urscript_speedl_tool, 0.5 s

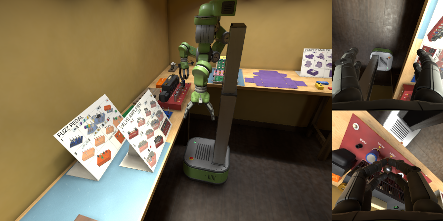R 132 546 1449, 0 100 0, 38 0 -92, 0, tips 19 -8 146, 18 8 147, -18 8 147, -18 -8 146. L 157 519 798, 0 100 0, -98 0 18, 126, tips 18 74 147, 18 -74 147, -18 -74 147, -18 74 147. Base. Camera 722, -2 51 86, 100 4 0

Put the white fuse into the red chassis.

speedl(in_tool([-0.096, -0.080, -0.072, -0.05, -0.06, 0.02]), a=5) # right
rq_move(228) # right
set_thumb([0.000, -0.013, 0.000]) # right
set_index([0.000, 0.012, 0.000]) # right
set_middle([0.000, 0.013, -0.002]) # right
set_ring([0.000, -0.013, 0.000]) # right
speedl(in_tool([0.000, -0.001, 0.000, 0.00, 0.00, 0.00]), a=5) # left
rq_move(0) # left
set_thumb([0.000, 0.000, 0.000]) # left
set_index([0.000, 0.000, 0.000]) # left
set_middle([0.000, 0.000, 0.000]) # left
set_ring([0.000, 0.000, 0.000]) # left
set_base([0.000, 0.000, 0.000])
